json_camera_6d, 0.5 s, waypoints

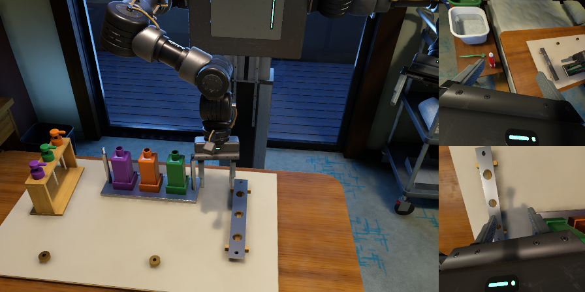R -6 94 1021, 0 92 40, -100 2 -3, 66. L 464 -88 892, -42 90 -12, -85 -35 40, 110. Base. Camera 820, 1 -79 -61
{"right": {"position": [-0.006, 0.094, 1.021], "rotation": [0.030, 0.400, -0.916, -1.000, 0.017, -0.026], "gripper": 0.066}, "left": {"position": [0.464, -0.088, 0.892], "rotation": [-0.314, -0.273, -0.909, -0.849, -0.348, 0.398], "gripper": 0.110}, "base": [0.000, 0.000, 0.000]}

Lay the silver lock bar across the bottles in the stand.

{"right": {"position": [0.054, 0.145, 1.031], "rotation": [-0.082, 0.438, -0.895, -0.996, -0.057, 0.063], "gripper": 0.066}, "left": {"position": [0.464, -0.087, 0.892], "rotation": [-0.313, -0.280, -0.908, -0.849, -0.347, 0.399], "gripper": 0.110}, "base": [0.000, 0.000, 0.000]}
